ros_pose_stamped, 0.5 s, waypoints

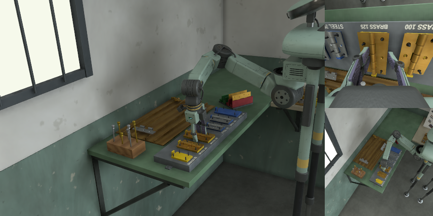R 522 289 54, 2 -22 -98, 1 98 -22, 49. Base. Camera -169 1510 768, 54 -75 -38, -83 -56 -6
pose: {position: {x: 0.5220, y: 0.2894, z: 0.0542}, orientation: {x: 0.002, y: 0.994, z: -0.111, w: 0.010}}
gripper: {position: 0.0491}
base: {forward: 0.0000, left: 0.0000, turn_left: 0.000}

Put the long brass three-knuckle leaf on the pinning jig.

pose: {position: {x: 0.5227, y: 0.2891, z: 0.0642}, orientation: {x: 0.002, y: 0.994, z: -0.112, w: 0.010}}
gripper: {position: 0.0490}
base: {forward: -0.0001, left: 0.0000, turn_left: 0.000}
